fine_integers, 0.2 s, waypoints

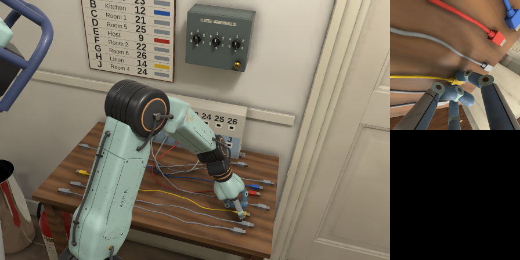R 366 -289 11, -1 -45 -89, -3 -89 45, 19, tips 0 25 110, 12 3 143, -13 4 143. Base. Camera -409 -289 843, 80 17 -57, 24 -97 6
36554,-28923,1074,26752,-393,-94,1858,0,2548,11017,1240,272,14260,-1308,405,14294,0,0,0

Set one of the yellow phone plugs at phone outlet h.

37062,-28398,3674,26751,424,100,360,0,2549,11078,-162,28,13545,195,188,13529,10,0,0
